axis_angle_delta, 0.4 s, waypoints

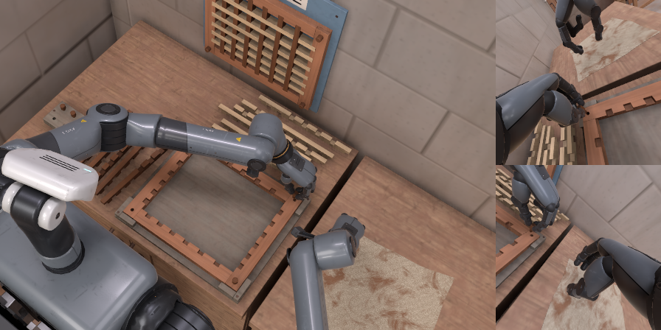R 512 -324 988, 0 0 -100, 100 2 0, 40, tips 17 18 123, 26 75 125, 6 75 125, -13 40 66. L 578 -166 953, 0 0 -100, -28 96 0, 1, tips 17 -40 122, 25 -60 125, 6 -55 124, -13 -42 57. Base. Camera -75 -387 2264, 43 24 -87, 59 -81 7

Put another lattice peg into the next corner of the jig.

right position: 0.0 0.1 0.0; gripper: 4.0; thumb: 0.0 0.0 0.0; index: 0.0 0.0 0.0; middle: 0.0 0.1 0.0; ring: 0.0 0.0 -0.1
left position: 0.3 -0.4 -0.6; rotation: -0.16 -0.72 0.67 0.6; gripper: 0.0; thumb: 0.4 -3.1 -1.6; index: -0.2 2.1 -1.0; middle: 0.0 1.5 -0.9; ring: 0.0 0.0 0.0
